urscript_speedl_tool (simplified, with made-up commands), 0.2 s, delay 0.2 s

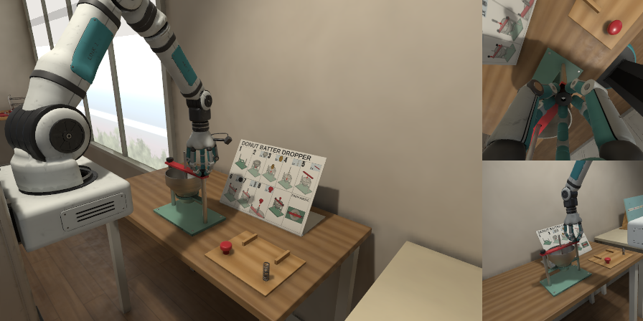R -141 380 1015, 0 100 0, -92 0 -40, 27, tips 0 -21 148, 20 -7 147, 14 18 147, -12 18 147, -20 -6 146. Base. Camera 609, 0 32 95, 100 1 0

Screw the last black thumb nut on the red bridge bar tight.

speedl(in_tool([-0.001, 0.000, 0.002, 0.01, 0.00, 1.96]), a=5)
rq_move(238)
set_thumb([0.000, 0.047, -0.018])
set_index([-0.067, 0.020, -0.028])
set_middle([-0.040, -0.051, -0.026])
set_ring([0.031, -0.040, -0.025])
set_little([0.035, 0.009, -0.026])
set_base([0.000, 0.000, 0.00])
